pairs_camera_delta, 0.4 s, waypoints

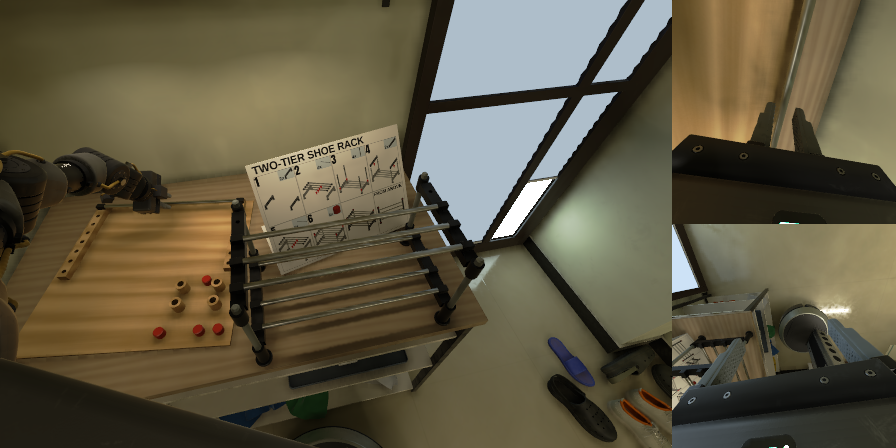R 482 86 337, 0 65 76, 34 71 -61, 110. L -519 -70 912, -3 16 99, -5 -99 16, 24. Head 13 49. Camera 706, 0 -65 -76

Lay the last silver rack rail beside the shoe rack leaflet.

R: position x=+0 y=+0 z=+0 | L: position x=+0 y=+5 z=+30 rotation rx=+0.1 ry=+0.0 rz=-0.1
